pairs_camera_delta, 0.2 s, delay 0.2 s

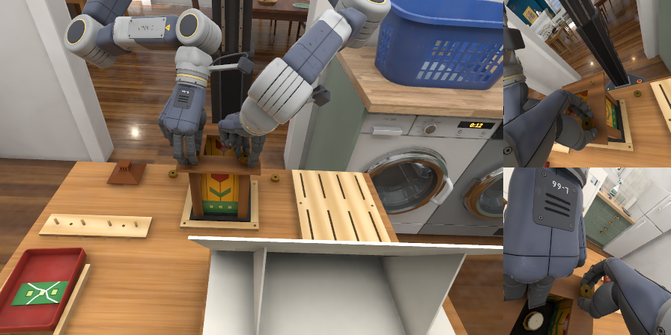R -122 -29 606, -4 74 67, -24 64 -73, 20, tips 14 29 124, 24 63 125, 6 64 125, -10 42 56, -22 41 51. L -10 -23 611, -6 75 66, 45 61 -65, 19, tips 17 -30 124, 23 -63 125, 5 -65 125, -10 -42 56, -22 -42 51. Base. Camera 577, 6 -74 -67

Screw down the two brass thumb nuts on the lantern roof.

R: position x=+0 y=-1 z=+0 rotation rx=+1.9 ry=-25.5 rz=-21.5 grip=+9 thumb thumb_x=+0 thumb_y=-3 thumb_z=-1 index index_x=+0 index_y=+5 index_z=+0 middle middle_x=+0 middle_y=+5 middle_z=+0 ring ring_x=+0 ring_y=-1 ring_z=+0 little little_x=+0 little_y=-1 little_z=+1 | L: position x=-2 y=+0 z=+0 rotation rx=+1.9 ry=-24.2 rz=-22.2 grip=+9 thumb thumb_x=+0 thumb_y=+5 thumb_z=+0 index index_x=+0 index_y=-4 index_z=+0 middle middle_x=+0 middle_y=-5 middle_z=+0 ring ring_x=+1 ring_y=+0 ring_z=+0 little little_x=+0 little_y=+0 little_z=+0 | base forward=+0 left=+0 turn_left=+0.0
